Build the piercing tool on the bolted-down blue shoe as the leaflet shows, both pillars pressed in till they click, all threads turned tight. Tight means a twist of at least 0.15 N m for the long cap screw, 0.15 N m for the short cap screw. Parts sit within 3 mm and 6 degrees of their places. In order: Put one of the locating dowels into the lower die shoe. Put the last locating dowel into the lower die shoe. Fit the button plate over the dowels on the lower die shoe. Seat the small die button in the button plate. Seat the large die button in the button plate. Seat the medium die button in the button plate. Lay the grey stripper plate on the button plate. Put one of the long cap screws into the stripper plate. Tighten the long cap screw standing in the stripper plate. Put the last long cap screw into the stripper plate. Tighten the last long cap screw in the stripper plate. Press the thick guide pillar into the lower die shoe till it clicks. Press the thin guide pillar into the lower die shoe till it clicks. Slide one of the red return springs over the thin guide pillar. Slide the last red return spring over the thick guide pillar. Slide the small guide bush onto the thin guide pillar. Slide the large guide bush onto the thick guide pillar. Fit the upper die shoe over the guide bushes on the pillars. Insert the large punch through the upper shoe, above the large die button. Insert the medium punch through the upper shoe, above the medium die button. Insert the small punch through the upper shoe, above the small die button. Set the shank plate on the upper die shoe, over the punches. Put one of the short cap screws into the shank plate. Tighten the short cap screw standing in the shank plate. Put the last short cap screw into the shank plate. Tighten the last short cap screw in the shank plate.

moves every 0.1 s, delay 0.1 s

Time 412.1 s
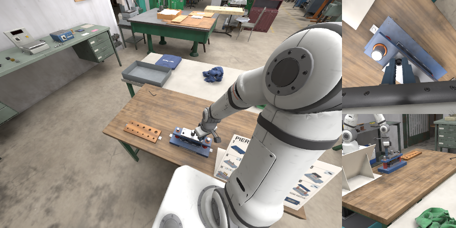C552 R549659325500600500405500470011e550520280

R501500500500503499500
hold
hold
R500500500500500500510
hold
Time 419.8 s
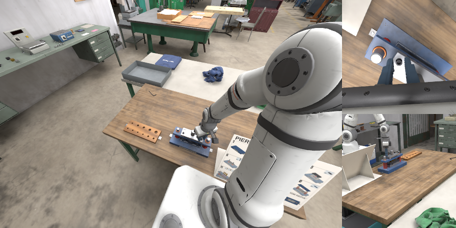C552 R549659325500600500404500472021e550520280

R500499500500457500500
R500499500500444500500
R500500500500440501500
R500500500500440501500
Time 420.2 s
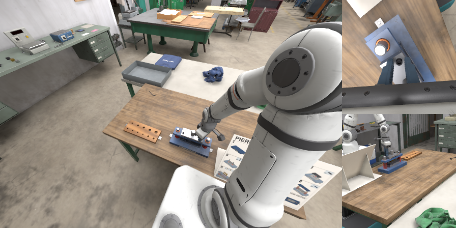C552 R549659325500600500440500420021e550520279

R500500500500440501500
R500500500500440500500
R500500500500440500500
R500500500500440500500
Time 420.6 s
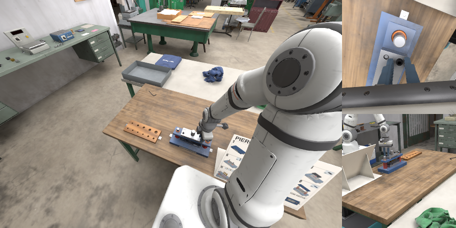C552 R549659326500600500524500403021e550520280

R500500500500440501500
R500500500500440501500
R500500500500440500500
R500500500500440500500
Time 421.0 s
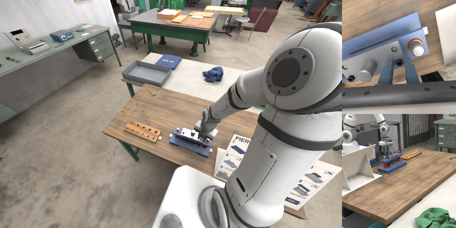C552 R549659326500600500590501457021e550520280

R500499500500440500500
R501499500500440500500
R500500499500440500500
R500500499499440501500
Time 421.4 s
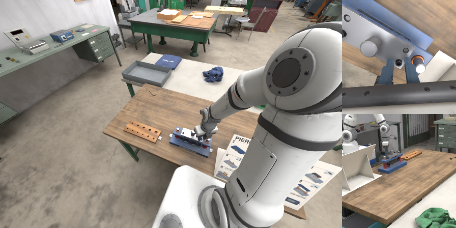C552 R549659326500600501590500543021e550520279

R500500500499440501500
R500500501500441500500
R500500500501440500500
R500500499500440501500
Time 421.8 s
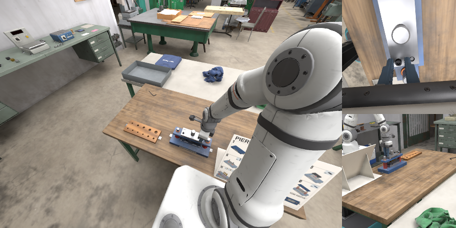C552 R549659326500600500524500597021e550520280

R500500500500440501500
R500500501500440500500
R500499500500440500500
R500499499500440501500
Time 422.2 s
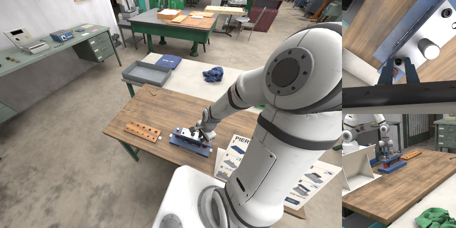C552 R549659325500600500440500580021e550520280

R500500500500442501479
R500500500500460500500
R500500500500483500500
hold
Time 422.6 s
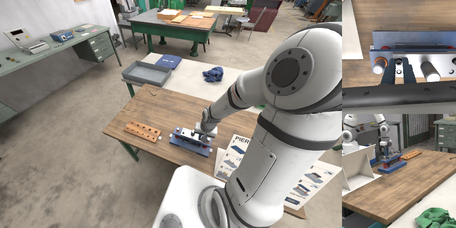C552 R549659325500600500403500524011e550520280

R500500500500502500500
R500500500500521500500
R500500500500544500500
R500500500500556500500
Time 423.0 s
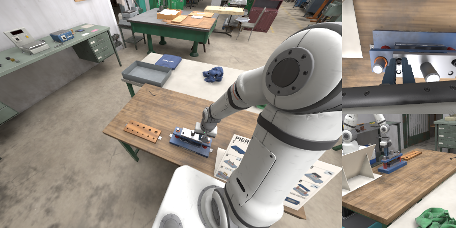C552 R549659325500600500410500543010e550520280

R500500500500559499500
R499500500500560499500
R499500500500560499500
R499500500500560500500
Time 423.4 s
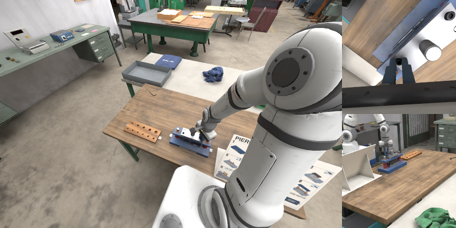C552 R549659325500600500475500597010e550520280

R499500501500560500500
R499500501500560499500
R499500501500560499500
R499500501500560500500
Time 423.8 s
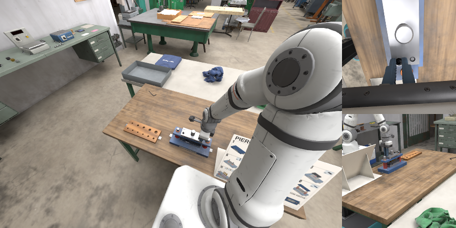C552 R549659325500600500559500581010e550520280

R499500501501560500500
R500500502501560499500
R500500502500560499500
R500500502500560500500
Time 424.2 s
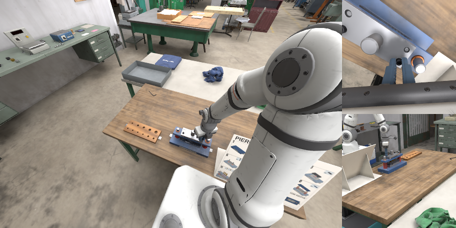C552 R549659325500600500600500505010e550520280

R500500502501560500500
R500500502501560499500
R501500502500560499500
R501500501500559499500
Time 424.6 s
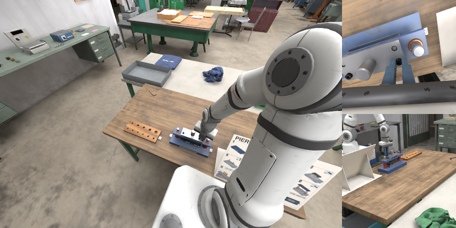C552 R549659325500600500567500426010e550520280

R501500501500560499500
R501500501500560499500
R501500501500560499500
R501500501500560499500
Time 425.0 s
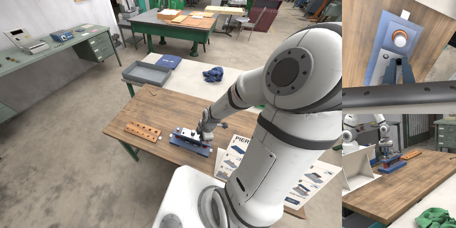C552 R549659325499600500485500401010e551520280

R501500501500559499500
R500500500500478500500
hold
hold
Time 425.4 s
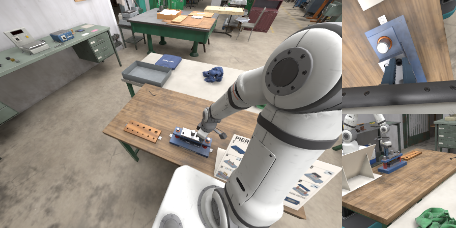C552 R549660325500600500458500409011e550520280

hold
hold
R500500500500514500500
R500500500500529500500
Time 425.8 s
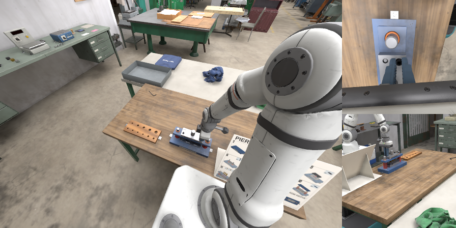C552 R549660325500600500470500404010e550520280

R500500500500536500500
R500500500500537500500
R500500500500536500500
R500500500500536500500
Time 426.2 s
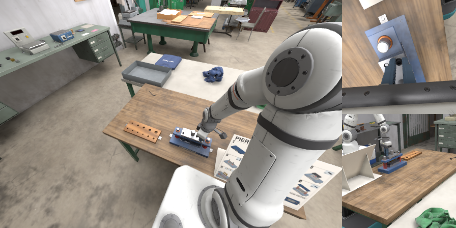C552 R549660325499600500427499431012e550520280

R500500500500536500500
R500500500499534499500
R500500500499521500500
R500500500500507500500
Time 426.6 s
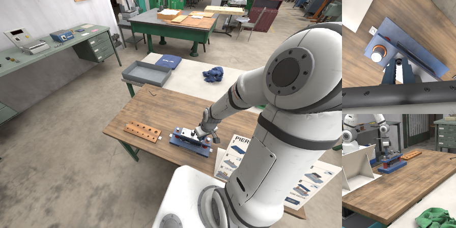C552 R549660325499600500403499474011e550520280

hold
hold
R500500500500500500511
hold
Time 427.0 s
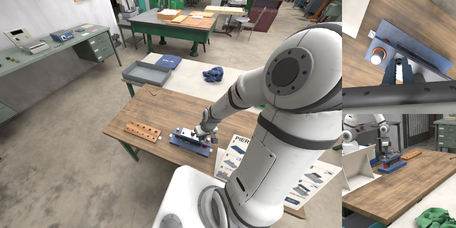C552 R549660325499600500403499476010e551520280

hold
hold
R500500500500497500500
R499500500500482500500
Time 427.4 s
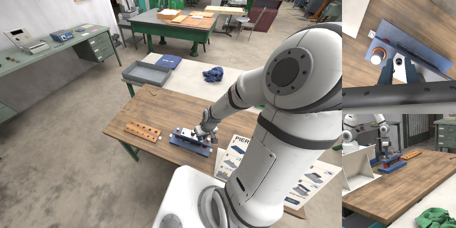C552 R549660325499600500403499476021e551520280

R499499500500465500500
R500499500500457500500
R501500500500456501500
R500500499500456501500
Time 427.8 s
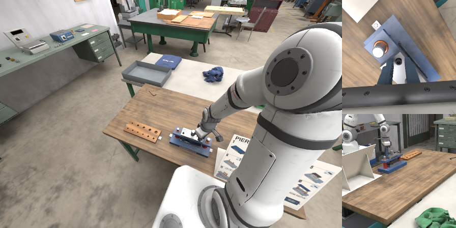C552 R549659325500600500426500432021e550520280

R500500500500459501479
R500500500500474500500
R500500500500490500500
hold
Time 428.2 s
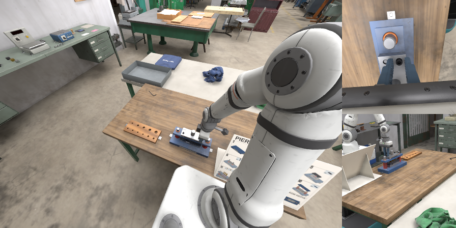C552 R549660325500600499466499406014e550520280

hold
hold
R500500500500503500500
R500500500500514500500
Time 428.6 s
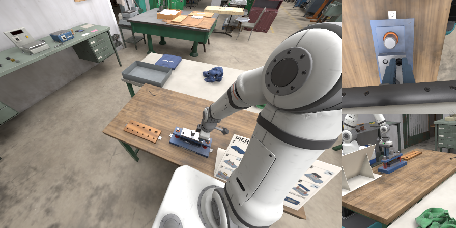C552 R549660325499600499465499406010e550520280

R500500500500526500500
R500500500500533500500
R500500500500532499500
R500500500500520499500
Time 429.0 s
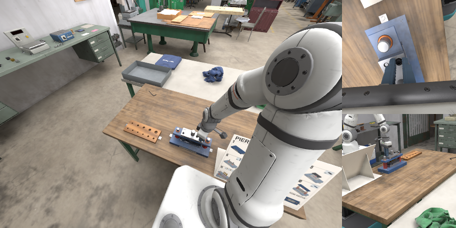C552 R549660325499600500431499428012e550520280

R500500500500508500500
hold
hold
R500500500500500500510
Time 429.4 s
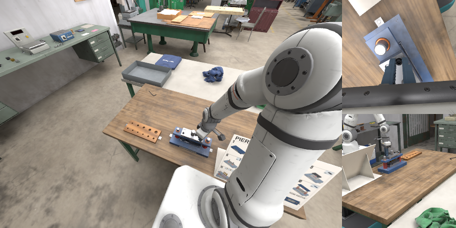C552 R549660325499600500426499433012e550520280

hold
hold
hold
hold
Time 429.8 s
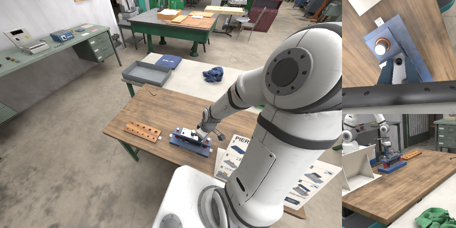C552 R549660325499600500426499433022e550520280

hold
R500489499
R500478498500499500500
R501468492500493500500
R501462485500486500540
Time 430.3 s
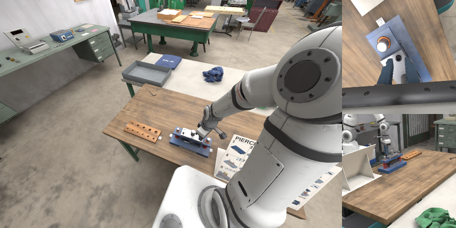C552 R549651324499600500429499430022e551517271

R501460479500483500540
R501461474500482500540
R501464473500482500540
R501468475499483500540
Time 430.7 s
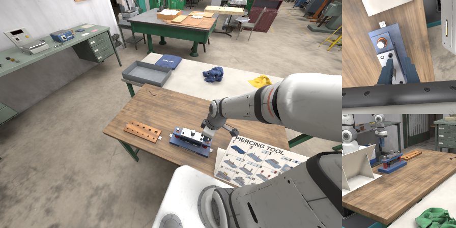C552 R549635314500600501449500414022e551513245

R501476481499488500540
R500485489500492500540
R500493495500496500540
R500498498499499500540
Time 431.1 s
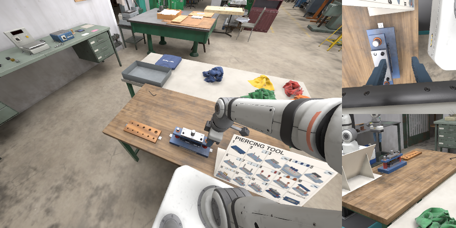C552 R550627308500600501461500408058e552514233

R500500500499500500540
R500500501500500500540
R500500500500500500534
hold
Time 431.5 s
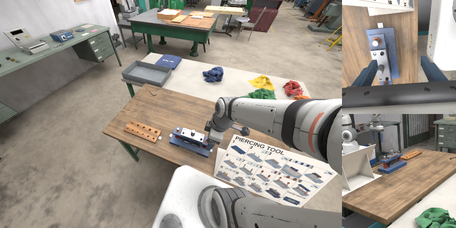C552 R550627308500600500462500408094e552514233

hold
hold
hold
hold
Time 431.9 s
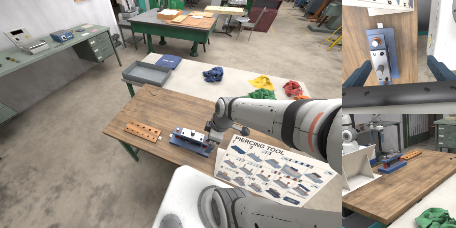C552 R550627308500600500461500408110e552514233

hold
hold
hold
hold
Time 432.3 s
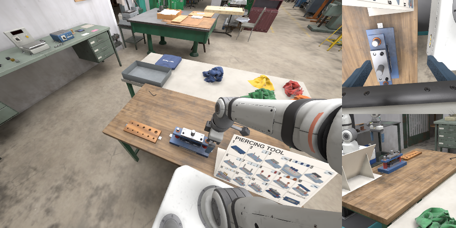C552 R550627308500600500461500408110e552514233

hold
hold
hold
hold
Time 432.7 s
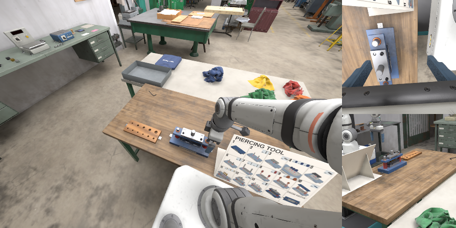C552 R550627308500600500461500408110e552514233

done
